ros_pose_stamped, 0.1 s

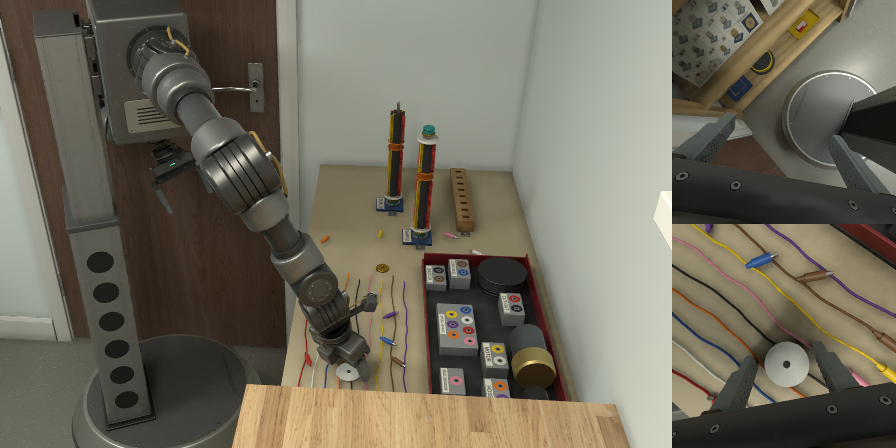R 321 -623 787, 33 16 -93, 45 -89 0, 66. L 133 106 808, 30 -34 -89, -95 -18 -25, 110. Base. Camera -96 -1647 1814, 30 79 -53, 94 -34 1
right_pose: {position: {x: 0.3211, y: -0.6235, z: 0.7868}, orientation: {x: -0.956, y: -0.225, z: -0.182, w: 0.043}}
right_gripper: {position: 0.0665}
left_pose: {position: {x: 0.1334, y: 0.1057, z: 0.8078}, orientation: {x: 0.732, y: -0.639, z: 0.233, w: 0.031}}
left_gripper: {position: 0.1100}
base: {forward: 0.0000, left: 0.0000, turn_left: 0.000}

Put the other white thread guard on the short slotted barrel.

right_pose: {position: {x: 0.3211, y: -0.6236, z: 0.7866}, orientation: {x: -0.956, y: -0.225, z: -0.185, w: 0.047}}
right_gripper: {position: 0.0435}
left_pose: {position: {x: 0.1338, y: 0.1056, z: 0.8077}, orientation: {x: 0.732, y: -0.639, z: 0.233, w: 0.032}}
base: {forward: 0.0001, left: 0.0000, turn_left: 0.000}
